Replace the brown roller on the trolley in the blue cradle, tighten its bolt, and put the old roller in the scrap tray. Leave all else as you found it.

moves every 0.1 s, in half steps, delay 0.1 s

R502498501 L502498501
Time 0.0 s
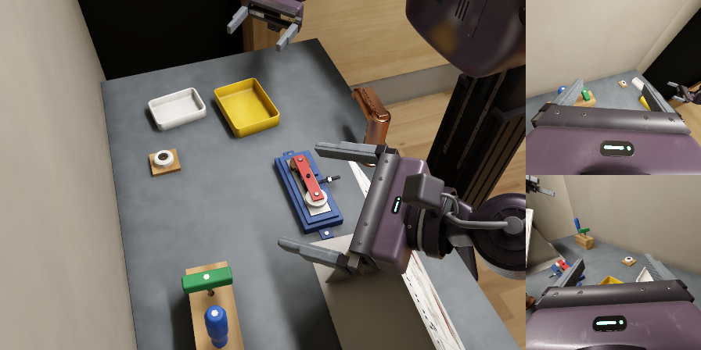C551 R494645461451509414413495549110e541574557 L510606329418532547538470587110e630616318

R502494501 L502494501
R502482501e500486500 L504482501e498482499
R501468502e500470500 L504466501e500466500
R503454503e500458500 L503454503e499456498
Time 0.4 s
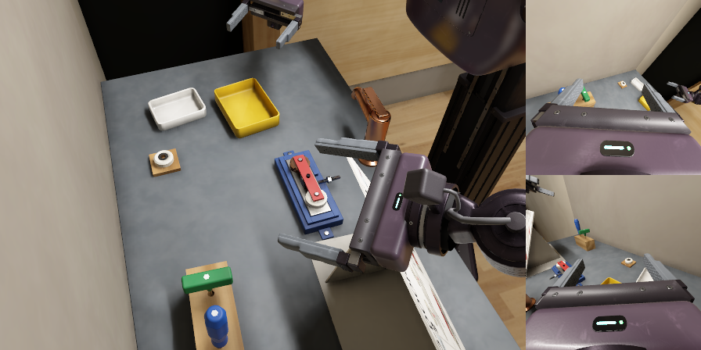C551 R494641461451509414413495549110e541570557 L510602329418532547538470587110e630612318

R504448501e501450498 L503450503e497454497
R502450501e501454498 L502450501e497454497
R502458501e500462500 L502458501e499456498
R502462501e499466502 L502462501e500460500
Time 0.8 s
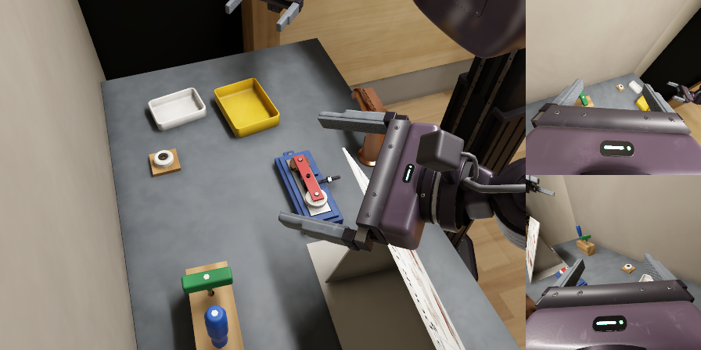C551 R494631461451510414413495549110e541559557 L510591329418532547538470587110e630603318

R502460501e499464502 L503458503e500458500
R501458502e500460500 L503456503e500458500
R501460502e500462500 L504460501e498460499
R502468501e501474502 L502470501e499464502
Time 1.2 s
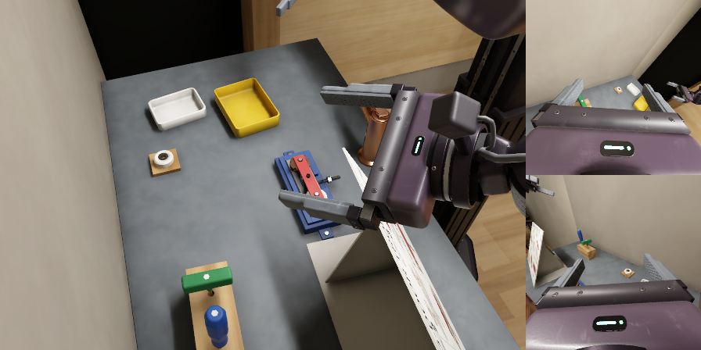C551 R494623461451510414413495549110e541553557 L510584329418532547538470587110e630596318

R502484501 L502484501e501476502
hold
hold
hold
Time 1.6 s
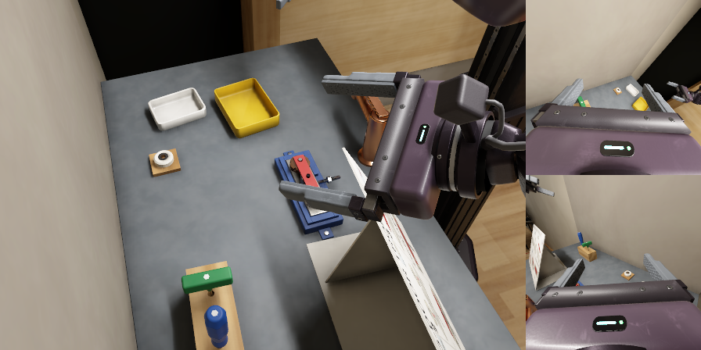C551 R494620461451509414413495549110e541549557 L510581329418532547538469587110e630591319

hold
hold
B499494491
B496484475
B494474460
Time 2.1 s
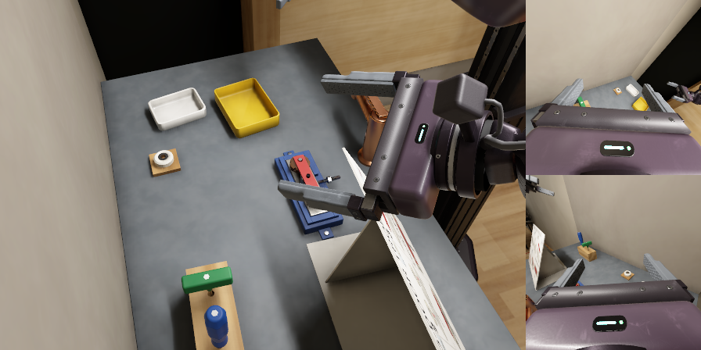C551 R494620462450510414413495550110e542549559 L509581330418532548539469587110e629591319

B493471456
B494475463
B497486479
hold
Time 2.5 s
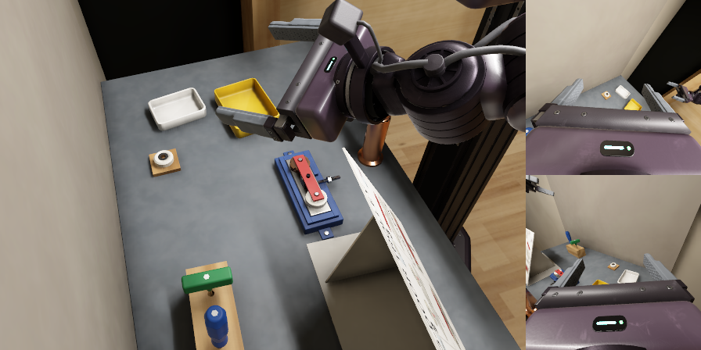C551 R495621490440509421420496560110e555549577 L494580357425533557549470582110e613591329

hold
hold
hold
hold
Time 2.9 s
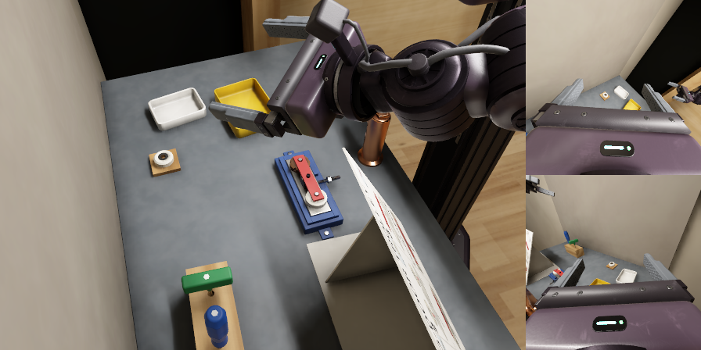C551 R496620488439510421421495560110e556549578 L494582354425532558550469581110e612591330

hold
hold
hold
hold
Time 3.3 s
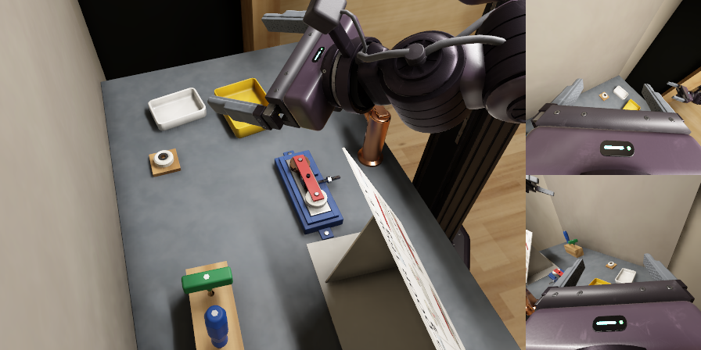C551 R496620491439509421421496561110e556549579 L493580358425532558550470581110e611591330

R505506483504496499490 L501508492503498492500
R509516471510492498471 L499518492506494485500
R511528453517484495500 L496534489511488471500
R516540434524476492460 L490548486514482460500
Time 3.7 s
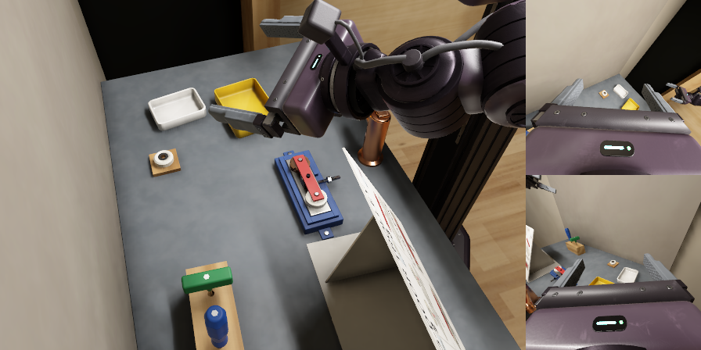C551 R497623486443515419418494557110e556550579 L493584356426537557544463581110e611588329

R521548418528472488460 L489558480518478452500
R522552408530468486460 L488564474520474448497
R525554407532466489460 L490564474518470448500
R524554411532466489500 L490564476516466448496e452480495
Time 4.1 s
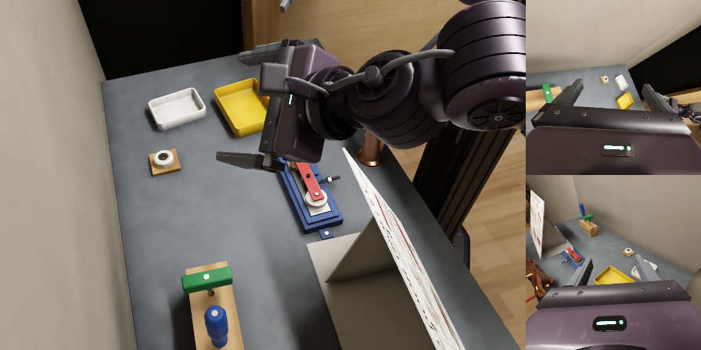C551 R500632469461533414408492539070e557560580 L490595352433553552517443580110e606583326

R526552413530464488500 L489566478514464450500e450476494
R526552413530464486500 L490564476512462449500e448476498
R527550419528464488500 L490566476512460451500e443480501
R523542429524468490500 L490564474509458455500e444486506
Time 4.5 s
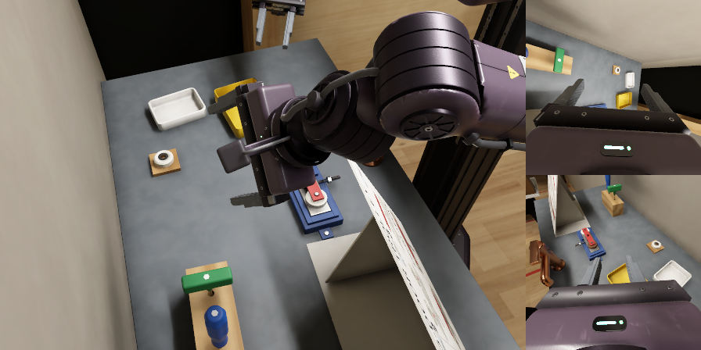C551 R505645447490556418401495509044e548598566 L486611345447574541466437570106e593577326

R520532448517476493500 L492564474507456455500e440484509
R517518470511484496500 L491562476505454456500e435482512
R512508490507492497500 L491560478500450460497e435480514
L493560479498450461497e432478518
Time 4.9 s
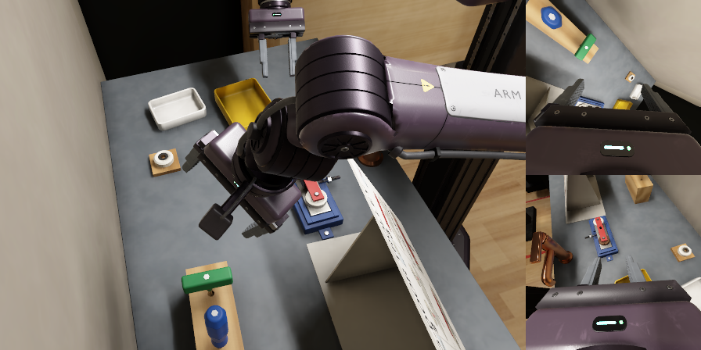C551 R508652437506566425400499492044e539605555 L483626339463588529426453548106e581573328

L491560478498448463500e426474523
L490562476496448463497e420474534
L490562474491446466500e417476540
L492560474489446468500e415480552
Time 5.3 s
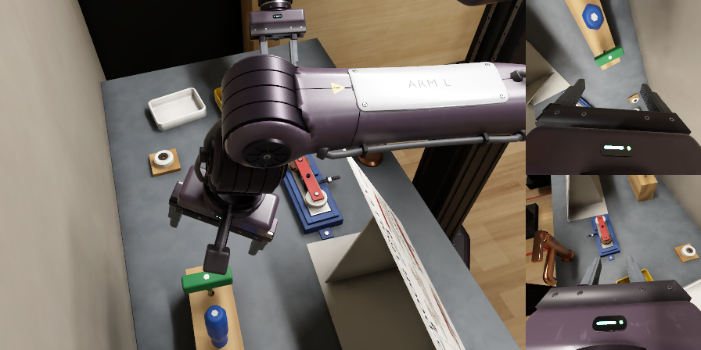C551 R508652437506566425400500492044e539605555 L481638334478596517405475519103e569569332

L493554477488450472500e409490563
L495546481488456476500e411500575
L498534488490468484500e431502564
L499518492493480491500e451502555
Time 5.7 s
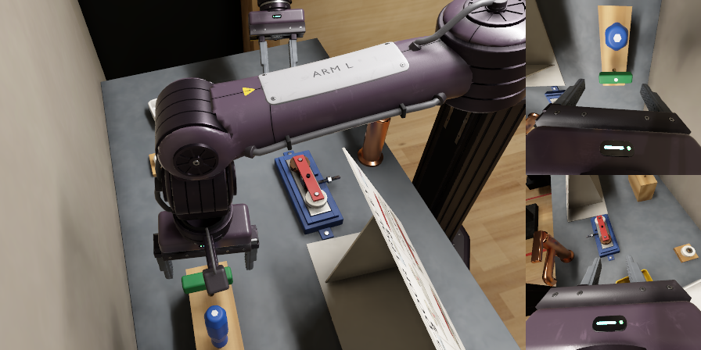C551 R508652437506566425400500492044e539605555 L479651328496600504402497483103e552566344

L503506496495490495500e470504538
hold
L508500503500500500500
hold
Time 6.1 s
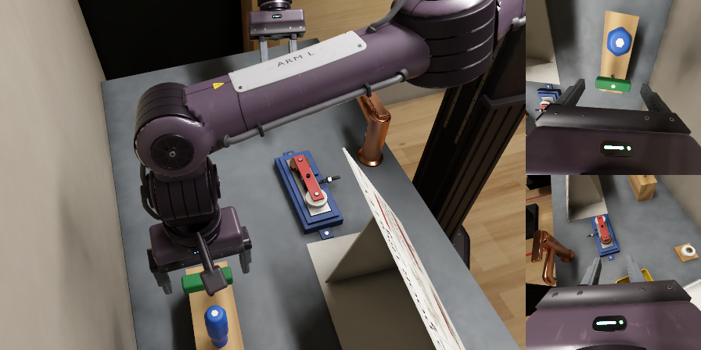C551 R508652437506566425400500492044e539605555 L478653327500600500404500473103e546566350

hold
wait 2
R502498502
hold
hold
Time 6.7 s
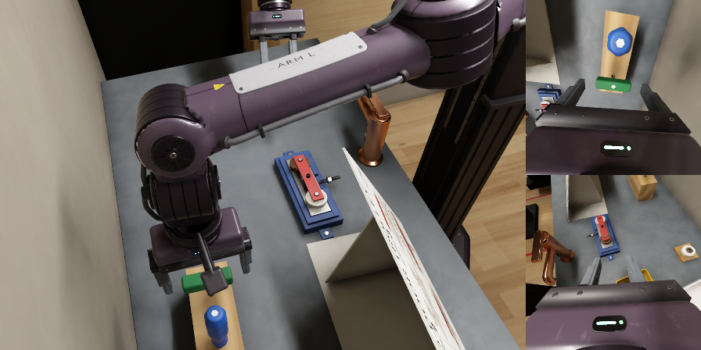C551 R508652437506566425400500492044e539605555 L478653327500600500404500473103e546567350

R504498503
hold
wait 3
L505508507500502500500
L502518510500504500496
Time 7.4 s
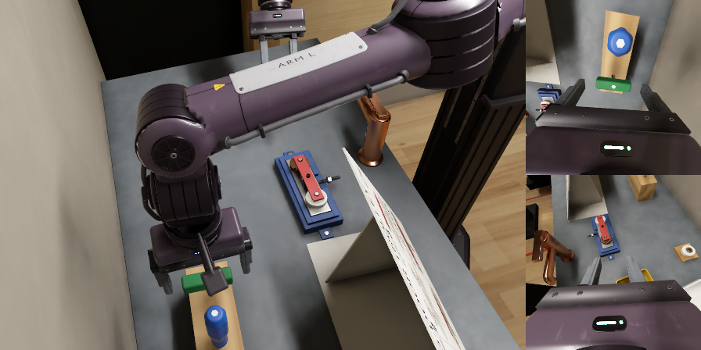C551 R508652437506566425400500492044e539605555 L478654327500600500404500473103e546567351

L500532516502506502500
L499542518502508502489
L502546512
L503542507
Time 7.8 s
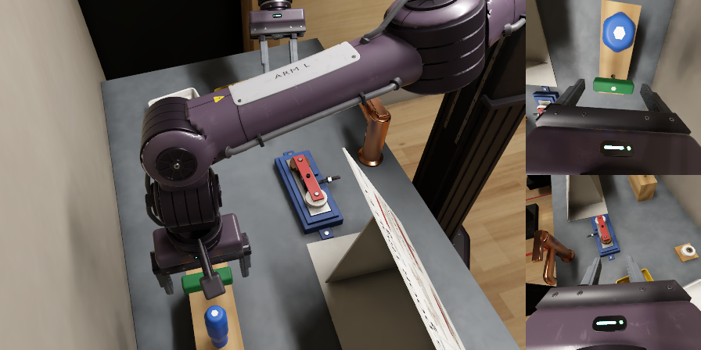C551 R508652437506566425400500492044e539605555 L477662330500600501402500478101e544572354

L505532507
L505520505
hold
hold
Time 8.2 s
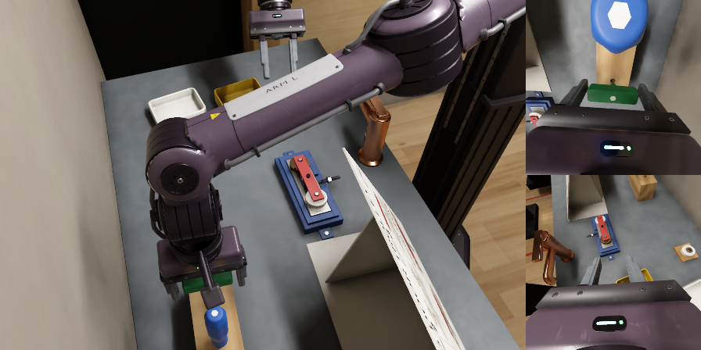C551 R508652437506566425400500492044e539605555 L476668330500600501402500478092e542575358

hold
L508498503500500500460
L508498503500500500460e497498506
L507498505500500500460e500496502
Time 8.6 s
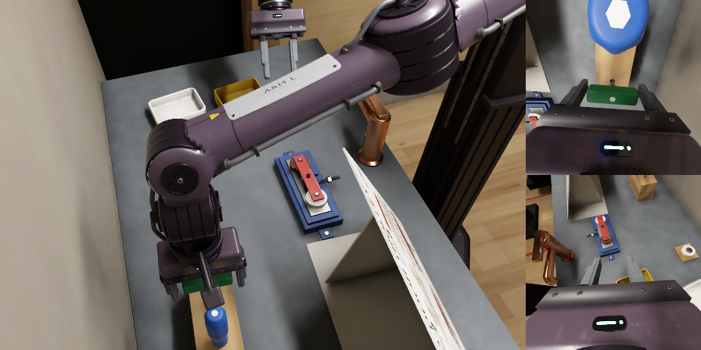C551 R508652437506566425400500492044e539605555 L476669330500600501402500478092e542575359

Le497500504
R502500500 L508496503500500500460
L508496503500500500490
L508496503500500500490
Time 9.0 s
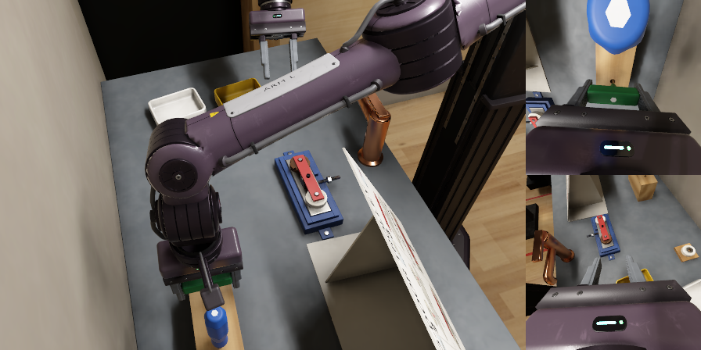C551 R508652437506566425400500492044e539605555 L477669330500600501402500478075e542575358

L508496503500500502490
hold
L508496503500500500500
hold
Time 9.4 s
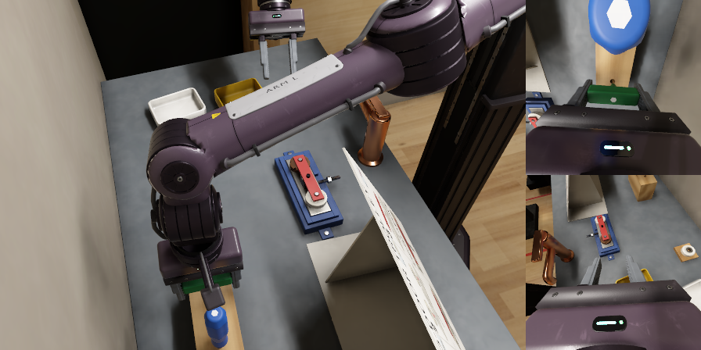C551 R508652437506566425400500492044e539605555 L477669330499600501402500478075e543574356

hold
hold
hold
hold
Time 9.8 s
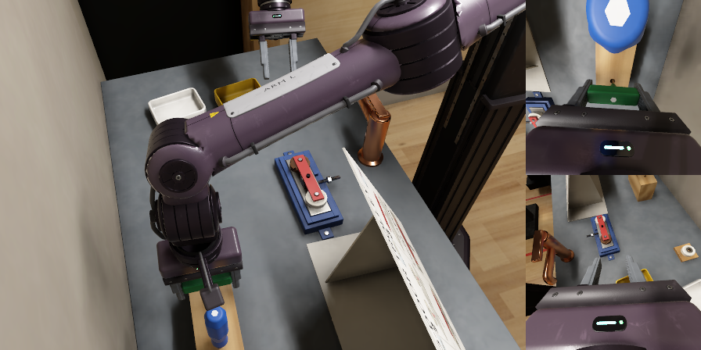C551 R508652437506566425400500492044e539605555 L476669330500600502402500478075e542575358

hold
L508486503
L508472503
L508452503
L510436504
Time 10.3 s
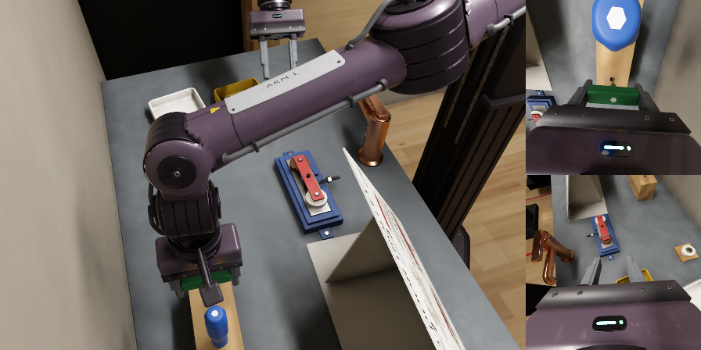C551 R508652437506566425400500492044e539605555 L476663330500600501402500478075e544571354

L510426504500502500500
L509426505500506500500e506452485
L510438512500516500500e510452489
L515454519500528500500e513456484
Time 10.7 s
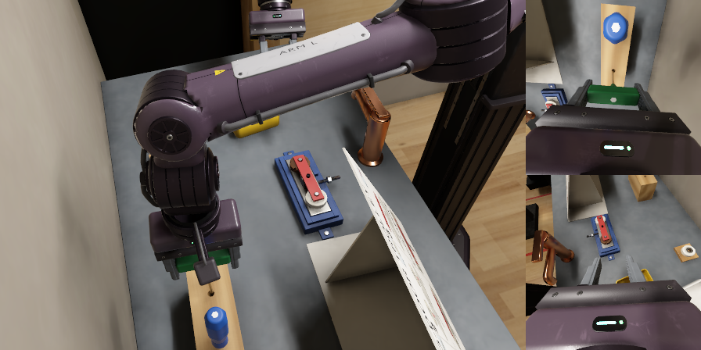C551 R508652437506566425400500492044e539605555 L477648331499600501401500484075e548560348

L522470528500544500500e519460483
L525480534500556500500
L529486537500562500500
L528488539500566500500
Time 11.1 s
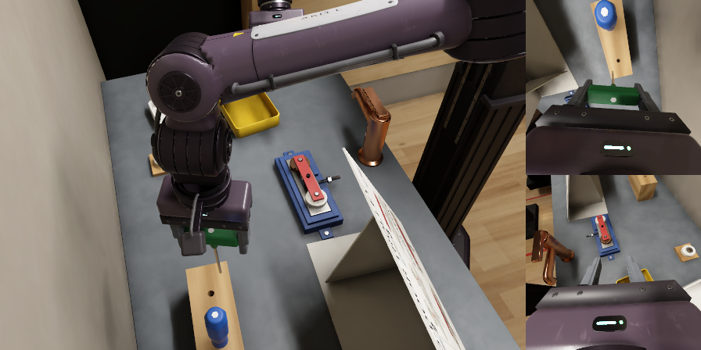C551 R508652437506566425400500492044e539605555 L482644337500600501403499524075e554553343

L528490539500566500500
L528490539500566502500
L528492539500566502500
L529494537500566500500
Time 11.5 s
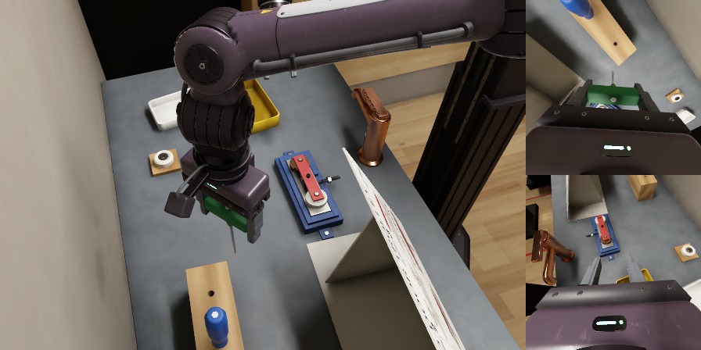C551 R508652437506566425400500492044e539605555 L488642345499600501427499568075e559549339

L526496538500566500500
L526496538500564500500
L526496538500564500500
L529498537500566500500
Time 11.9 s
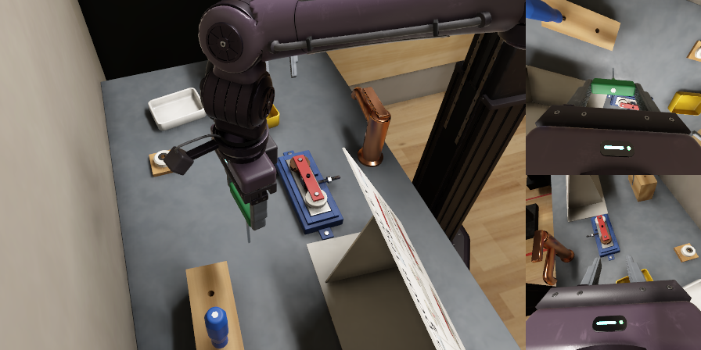C551 R508652437506566425400500492044e539605555 L494642353500600501469499595065e562546337

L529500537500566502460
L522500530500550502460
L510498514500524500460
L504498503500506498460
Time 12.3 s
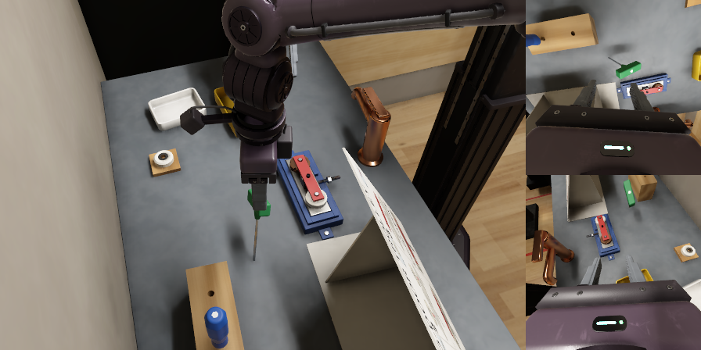C551 R508652437506566425400500492044e539605555 L498642359499600501504499600047e564545336

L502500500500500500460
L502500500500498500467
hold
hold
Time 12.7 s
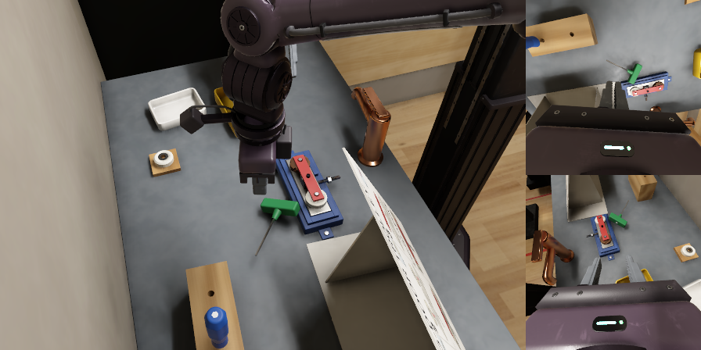C551 R508652437506566425400500492044e539605555 L498642359500600501504499600000e564545337

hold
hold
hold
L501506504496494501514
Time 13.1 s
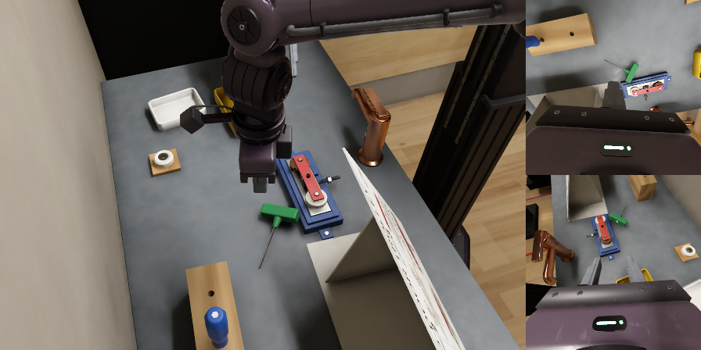C551 R508652437506566425400500492044e539605555 L498642359500600501504499600000e564545337

L501514508490486502539
L498524514483472503500
L495532519477462507540
L490540523472454510540
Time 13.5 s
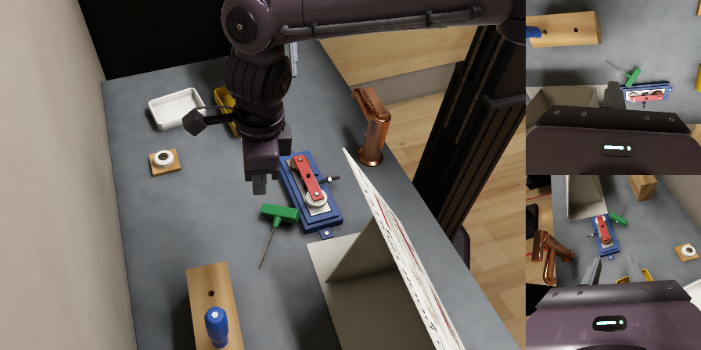C551 R508652437506566425400500492044e539605555 L497646361498600491488509599001e561546338

L486542524470450514540
L488542524467448517540
L492544525469448519540
L500548526468450523538
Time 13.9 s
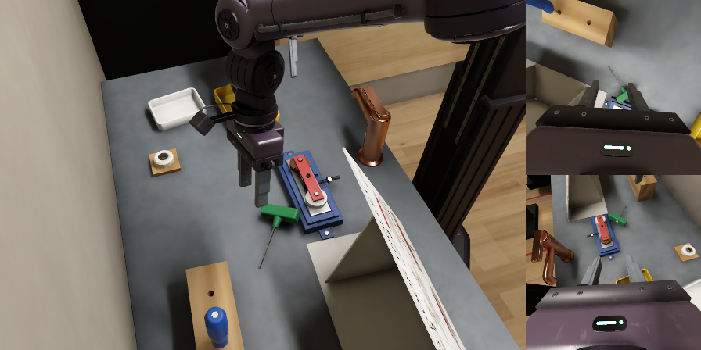C551 R508652437506566425400500492044e539605555 L494656366496594467451527583059e549552348

L512552528470452526500e441546578
L525556532472458526500e446540585
L534556531474462526500e456546586
L534552528480470523500e468544578
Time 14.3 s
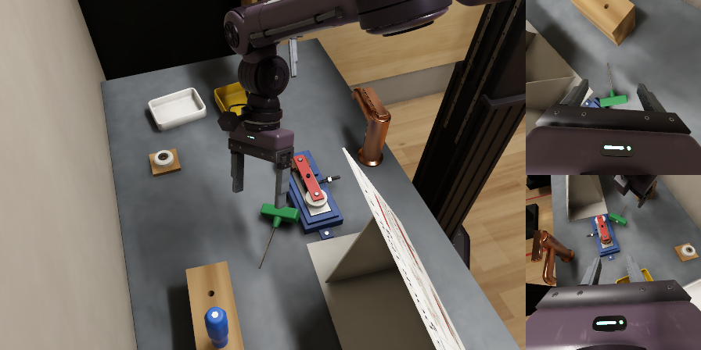C551 R508652437506566425400500492044e539605555 L498670373494582443419529551090e535564369

L531546521487480516500e478532563
L523532510493488509500e490528537
L516518502497494504500e498522514
L506508499500498502500
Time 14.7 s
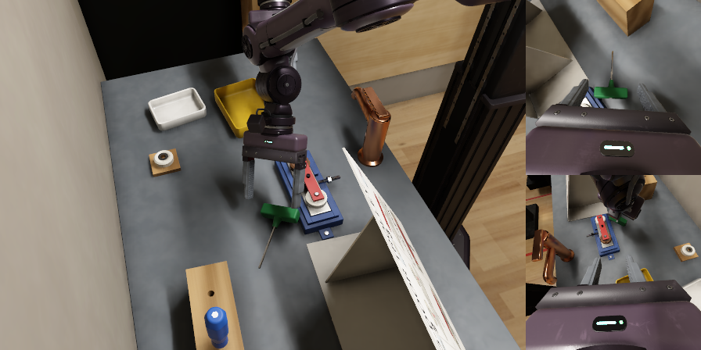C551 R508652438506566425400500492044e539605555 L502677376493577437412526541090e532569377

hold
hold
hold
hold
L504498499
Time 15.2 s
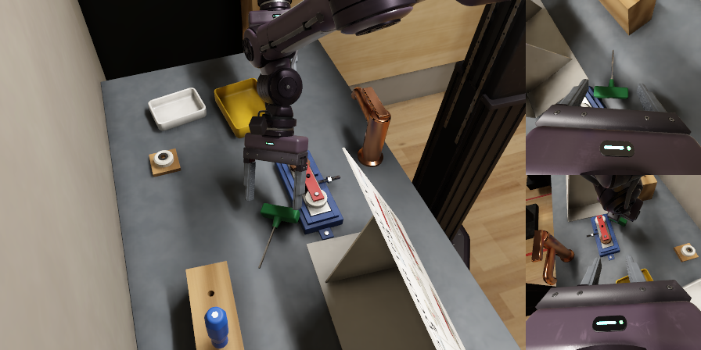C551 R508652437506566425400500492044e539605555 L503678376493577437412525540090e532570378

L504496499
L504496499
L504498499
hold
hold
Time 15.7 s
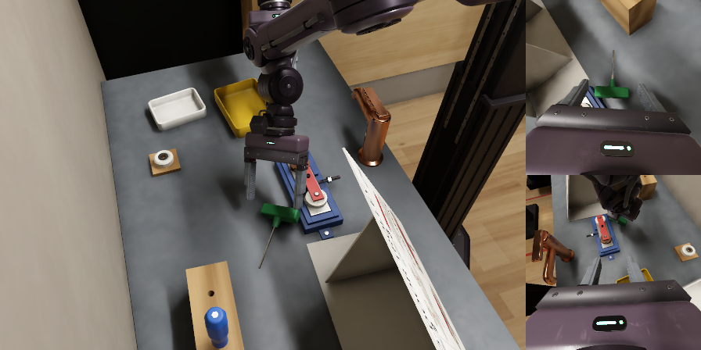C551 R508652437506566425400500492044e539605555 L503677376493577437412525540090e532569377

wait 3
L505506497
L507516495500498500497
L509524495
L511528496500496500500
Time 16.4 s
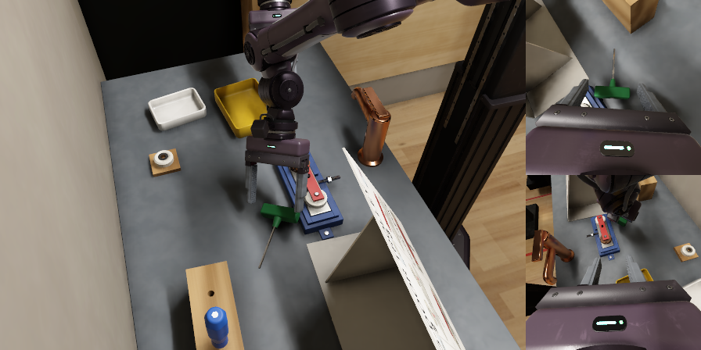C551 R508652437506566425400500492044e539605555 L504680376494577437412525540090e532572378

L512530498
L510526500
L508518501
L506510499
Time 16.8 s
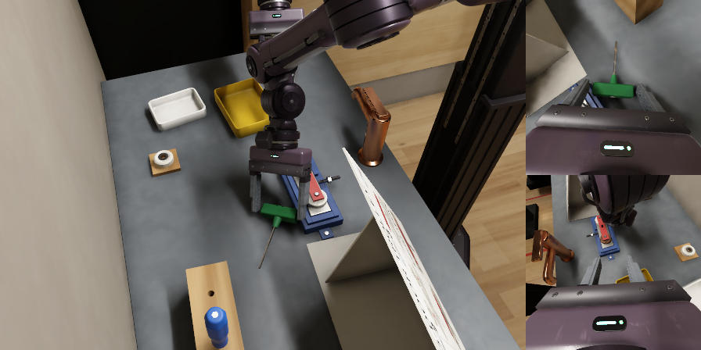C551 R508652437506566425400500492044e539605555 L505686376495577437411526538087e533576379

L506506499
hold
L502498498500500500497
L502498498500500500460
L502498498500500502460
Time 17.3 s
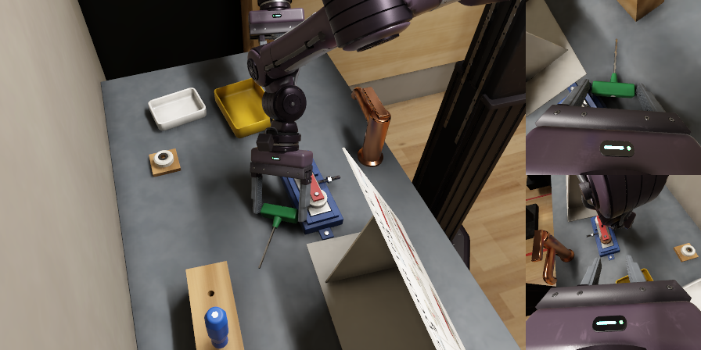C551 R508652437506566425400500492044e539605555 L506687376495577437411526538087e533577379

L502498500500500502460
L502500500500500500460
L502500498500500500490
L502500498502500500490
